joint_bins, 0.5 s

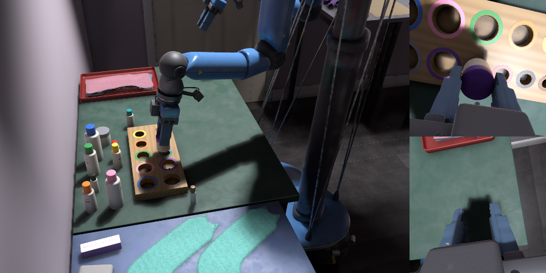R joints -19 -11 132 8 -92 -14, 415 -64 1006, 40 29 -87, 59 -81 0, 30. L joints 53 -6 109 3 -94 -16, 305 494 888, 15 11 -98, 59 -80 0, 39. Torso joints 768. Base. Camera -150 1286 1565, 30 -74 -60, -92 -38 1

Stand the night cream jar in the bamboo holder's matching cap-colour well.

128 128 128 128 128 128 82 154 134 116 132 132 102 99 128 128 128 128
